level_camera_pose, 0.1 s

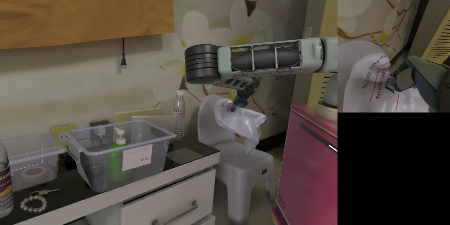R 353 286 1265, -38 86 34, 66 0 75, 0, tips 14 28 105, 14 42 105, 5 38 53, -9 36 47, -18 35 42. Camera 809, 1 25 97, 100 -4 0
R588571566462586534566500575000t500500500i500500500m500500500r500500500l500500500

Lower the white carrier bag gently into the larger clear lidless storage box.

Rt501525490i504478489
